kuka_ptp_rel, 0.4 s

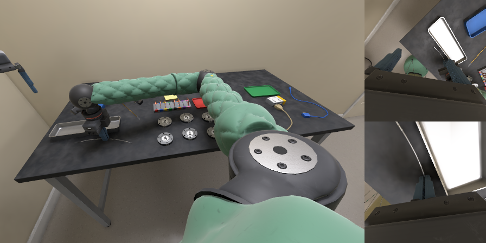R joints 75 49 -78 119 81 -96 29, 664 -176 13, 0 0 -100, 65 -76 0, 3. L joints 104 25 -89 92 -77 96 -112, 789 -10 249, 0 0 -100, 0 -100 0, 110. Torso joints 545. Camera 118 -66 492, 49 -57 -66, -76 -66 1

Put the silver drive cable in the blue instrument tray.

R: PTP_REL {A1 0.42, A2 -0.03, A3 0.33, A4 0.12, A5 0.54, A6 -0.45, A7 0.13}
R: GRIP(0.0)
